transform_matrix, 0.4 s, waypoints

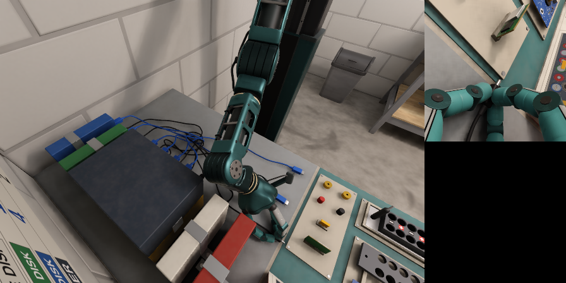R 523 296 18, 19 73 -65, 92 10 38, 5, tips 0 -13 152, 4 2 147, -13 7 152. Base. Camera 740 236 542, -53 -36 -77, -59 81 3
matrix: -0.346 0.919 0.191 0.523 0.673 0.101 0.733 0.296 0.654 0.382 -0.653 0.018; gripper: 0.005; thumb: 0.000 -0.013 0.152; index: 0.004 0.002 0.147; middle: -0.013 0.007 0.152
base: 0.000 0.000 0.000

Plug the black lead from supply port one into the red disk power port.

matrix: -0.298 0.923 0.242 0.523 0.695 0.037 0.718 0.296 0.654 0.382 -0.653 0.024; gripper: 0.000; thumb: 0.000 -0.008 0.150; index: 0.007 0.004 0.149; middle: -0.006 0.004 0.149
